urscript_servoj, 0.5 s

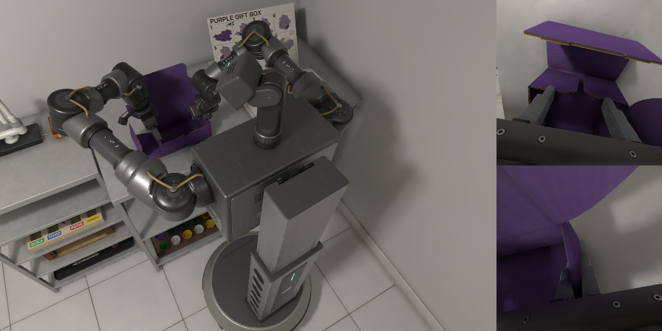R joints 100 2 -118 101 -66 -23 11, 563 -43 38, 48 -1 -88, -4 -100 -1, 8. L joints 102 25 -109 95 -68 14 68, 545 165 88, -2 -14 -99, 100 -5 -1, 72. Torso joints 720. Base. Camera -370 347 1091, 47 -33 -82, -54 -84 3
servoj([1.7418, 0.0294, -2.0527, 1.7569, -1.1543, -0.4051, 0.1920]) # right
rq_move(236) # right
servoj([1.7887, 0.4373, -1.9050, 1.6624, -1.1872, 0.2421, 1.1870]) # left
rq_move(88) # left
set_torso([0.720])
set_base([0.000, 0.000, 0.0000])

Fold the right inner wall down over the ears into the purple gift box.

servoj([1.7327, -0.0957, -2.1080, 1.6479, -1.2767, -0.3417, 0.1876]) # right
rq_move(201) # right
servoj([1.7763, 0.4255, -1.9126, 1.6403, -1.1844, 0.2459, 1.1753]) # left
rq_move(87) # left
set_base([0.000, 0.000, -0.0009])
